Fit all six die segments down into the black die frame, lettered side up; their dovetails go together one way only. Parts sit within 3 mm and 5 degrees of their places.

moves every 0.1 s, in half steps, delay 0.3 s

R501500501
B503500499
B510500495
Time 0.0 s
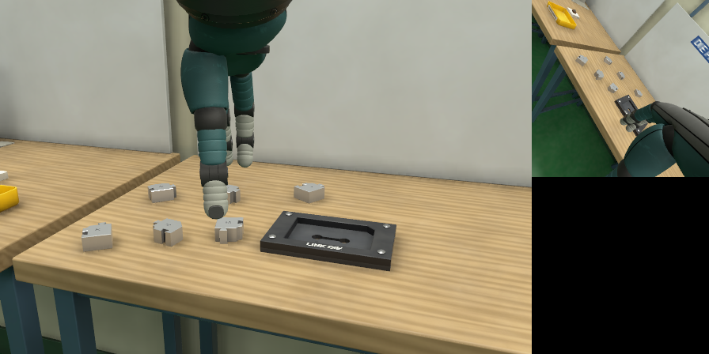C518 R494521324500600500503500600081t513490603i518589604m503590605e429483260

B521500490
B533500485
B544500481
B552500477
R500500503 B560499474
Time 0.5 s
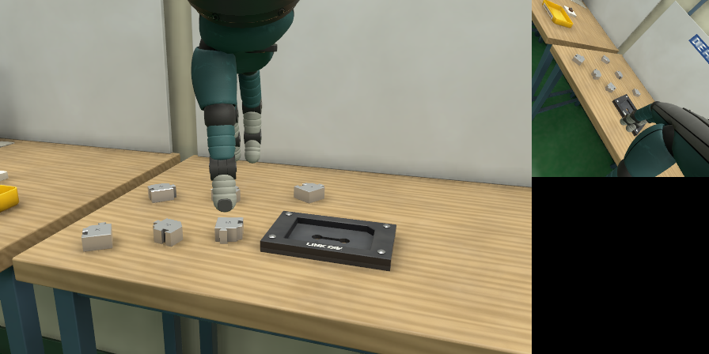C518 R496521327500600500505500600081t513490603i518589604m503590605e429483264

B566499471
B570499469
B573499467
B574498467
B573498468
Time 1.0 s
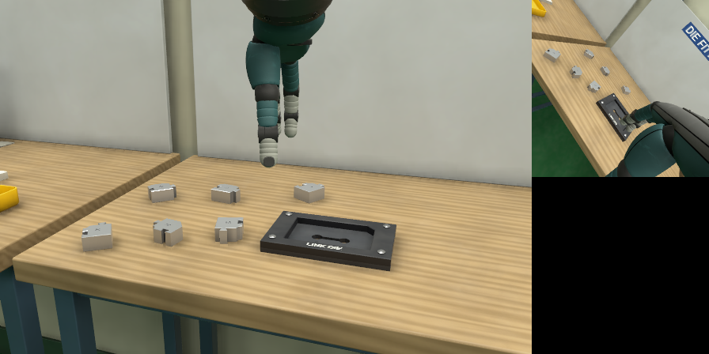C518 R504521350500600500513500599081t513490603i518589604m503590605e432483291

B570499469
B565499471
B558499474
B550499477
B542500481
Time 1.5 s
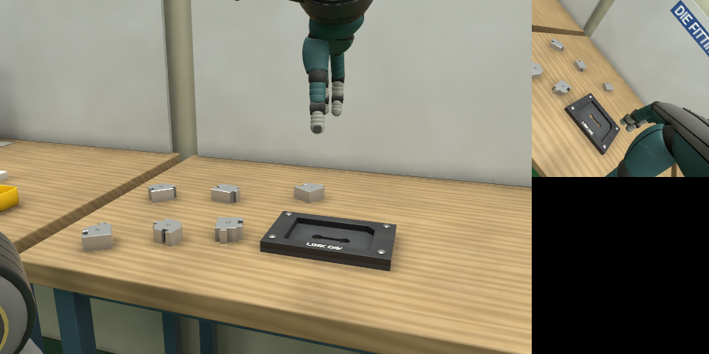C518 R517521377500600500524500597081t513490603i518589604m503590605e439483326

B532500486
B520500491
B509500496
hold
hold
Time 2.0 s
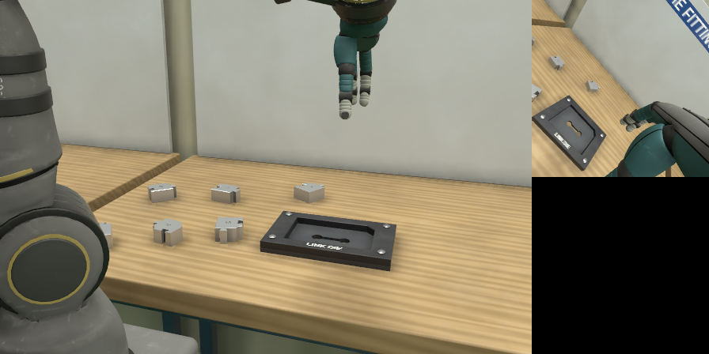C518 R527522393500600500531500595081t513490603i518589604m503590605e446483349

hold
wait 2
Ri499500500m500494500
Ri497500500m500472495
Ri496500500m501453477
Ri496500500m502455463
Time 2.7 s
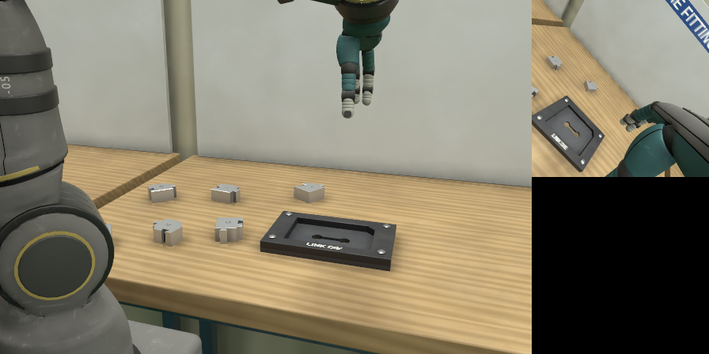C518 R527521393500600500531500595081t513490603i518589604m503590605e446483351

Rm502474466
hold
Rm500498492
Rm500499495
R500502503500498500500t500502501i500497501
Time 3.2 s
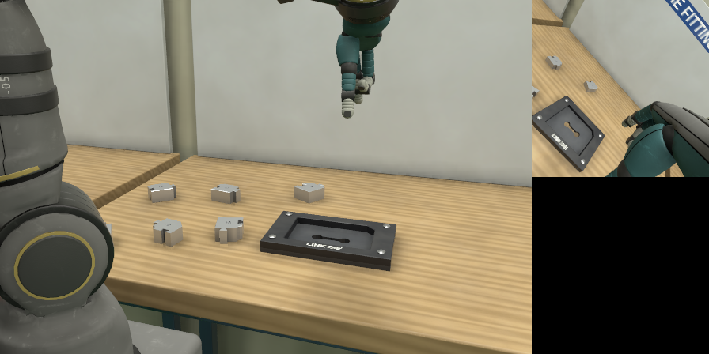C518 R527521393500600500531500595061t513490603i513588604m505538573e446483351

R492508509500490500500t500508501i500492501m500500497
R479522521500476500500t500511501i500488501
R457544542500450500500t500512501i500489500
R436566561500424500500
R421582574500406500500t500502500i500504499
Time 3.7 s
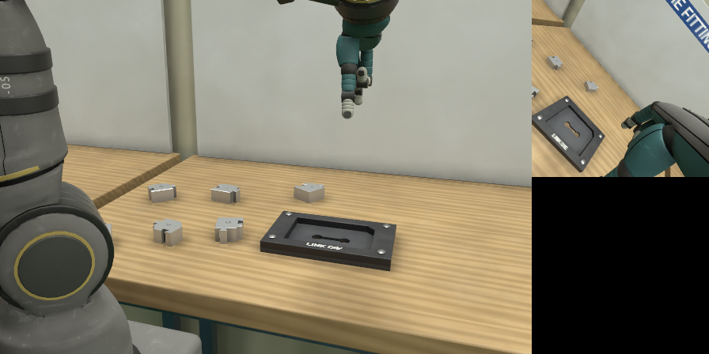C518 R527522394500600500530500595057t513491604i513584605m505536563e446483351

R414588582500398500500t500507499i500493500m500500499
R413592583499396501500t500497499i500499500m501500500
R413592580499396501500t500500499m500500501
R414594579501396501500t500499500i500499500m500500501
R416596577501396501500t500511500i500489499m500500498
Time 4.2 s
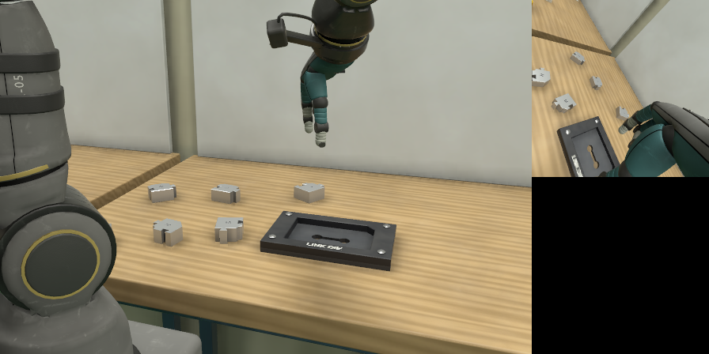C518 R515534405501600500482500598041t513503605i513575606m505537562e449483353

R418598577501398501500t500501500i500501500m500500499
R421600574500398500500t500504500i500499500
R429598565500406500500t500496499i500508500m500500501
R441592555500414500500
R458574538500436500500
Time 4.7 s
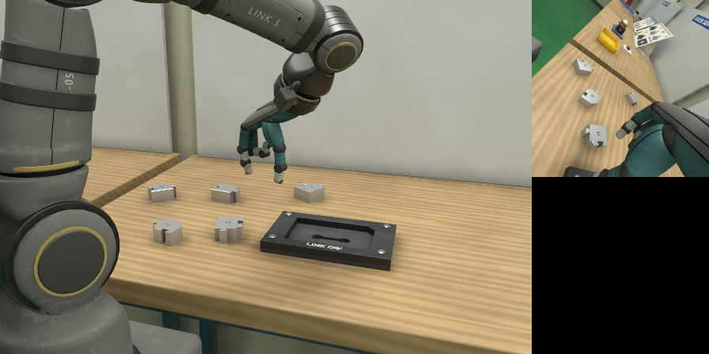C518 R498553420500600500422500562030t513509605i513566605m505537561e459484363

R474554523500454500500
R488532511
R496514504501488501500
hold
hold
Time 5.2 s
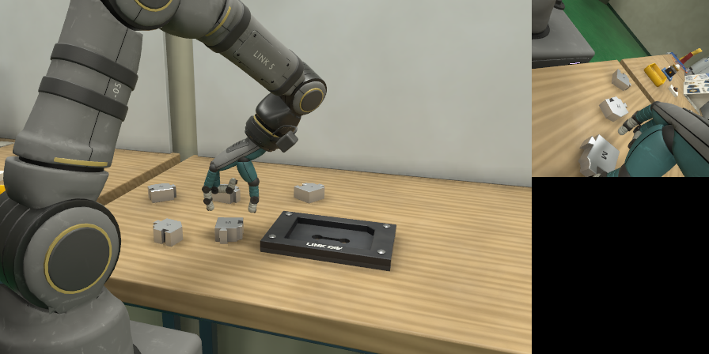C518 R487570430500600499401500512038t513505604i513574605m505537562e467490377

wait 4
R503500500
hold
hold
R503508500t500507500i500495500
R500518500
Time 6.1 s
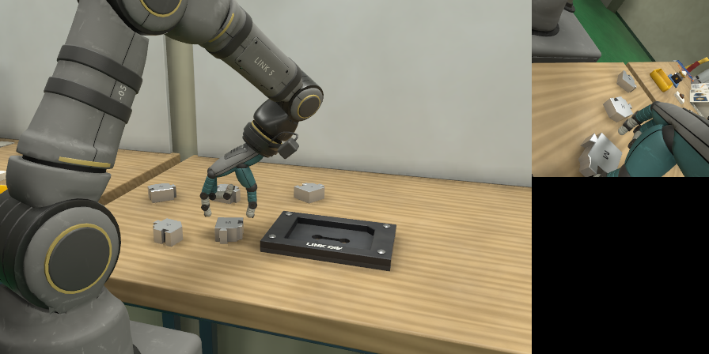C518 R486572431500600500400500507038t513505604i513574605m505537562e468490379

R500526500i500495500
R500528500t500505500i500495500
R500522500i500495500
R501516501t500503500i500495500
Rt500499500i500499500
